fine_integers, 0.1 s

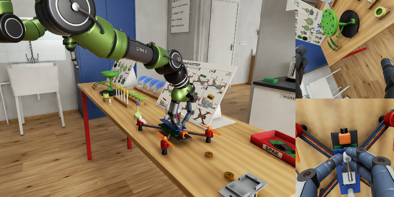R 573 -219 854, -5 0 -100, -97 23 5, 3, tips 0 -11 146, 12 10 147, -12 10 147. L 481 494 1065, 59 41 -70, -58 -39 -72, 126, tips 0 75 145, 12 -74 147, -12 -74 147. Base. Camera 52 -688 1148, 59 76 -27, 79 -62 -1
57335,-21865,85415,19224,-24397,-479,347,0,-1076,14564,1152,992,14684,-1151,971,14675,48137,49426,106473,-21157,11164,-4675,12610,0,7518,14543,1152,-7406,14655,-1151,-7406,14655,0,0,0

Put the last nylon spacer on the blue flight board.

57336,-21879,85381,19225,-24398,-481,1164,0,-1675,14564,1151,1592,14684,-1152,1572,14675,48153,49412,106478,-21159,11172,-4659,12610,0,7519,14542,1151,-7410,14652,-1151,-7410,14652,9,-1,0
